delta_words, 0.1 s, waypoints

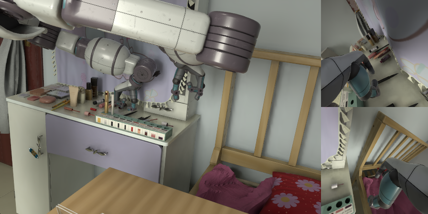R 131 364 1197, -5 100 3, 94 3 35, 44, tips 20 14 150, 22 102 151, 9 54 92. L -127 520 1426, 0 100 5, 84 3 -54, 11, tips 24 -35 134, 26 -79 136, 9 -55 93. Base. Camera 551, 3 33 94, 100 -8 0

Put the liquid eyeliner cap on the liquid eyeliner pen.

R right 0 tipaway 0 open 1t500500500i500499500m500501499 L right 4 down 4 near 10 tipnear 2 close 3t500498500i500501500m499500500 B500500500
